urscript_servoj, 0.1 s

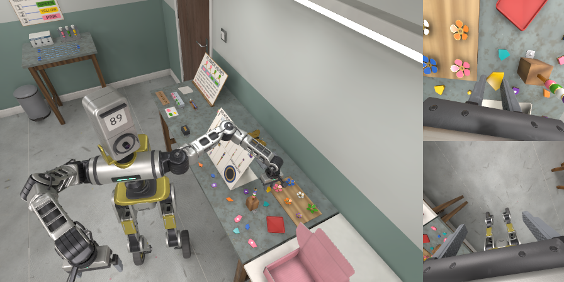R joints 136 0 -124 49 -36 100 -140, 488 -32 466, 0 0 -100, 0 -100 0, 110. L joints 88 127 -107 81 -86 72 -36, 58 685 107, 0 0 -100, 20 -98 0, 29. Torso joints 468. Base. Camera 775 267 1296, -68 10 -73, 14 99 0
servoj([2.3682, -0.0073, -2.1555, 0.8512, -0.6304, 1.7503, -2.4435]) # right
rq_move(0) # right
servoj([1.5346, 2.2208, -1.8596, 1.4142, -1.4951, 1.2633, -0.6223]) # left
rq_move(188) # left
set_torso([0.468])
set_base([0.000, 0.000, 0.0000])

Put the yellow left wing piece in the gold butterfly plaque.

servoj([2.3676, -0.0057, -2.1558, 0.8557, -0.6309, 1.7463, -2.4422]) # right
servoj([1.4784, 2.2232, -1.7539, 1.4264, -1.4737, 1.3277, -0.3354]) # left
rq_move(201) # left
set_torso([0.470])
set_base([0.000, 0.000, 0.0001])
